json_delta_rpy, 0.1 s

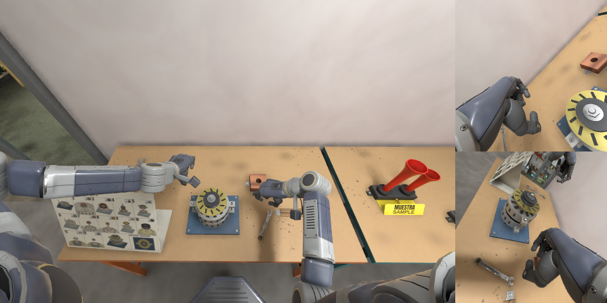R 421 -154 148, 1 2 -100, 42 91 2, 11, tips 17 29 106, 18 65 108, 6 44 74, -10 40 66, -21 40 59. L 497 147 237, 14 -3 -99, -96 25 -14, 20, tips 17 -22 107, 17 -71 108, 6 -43 74, -10 -40 66, -22 -39 59. Base. Head 0 50. Camera 108 -3 838, 64 0 -77, 0 -100 0

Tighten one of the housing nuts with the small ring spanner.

{"left": {"position": {"x": -0.3, "y": -0.3, "z": 0.2}}, "base": {"forward": -8.8, "left": -10.0, "turn_left": 0.1}}
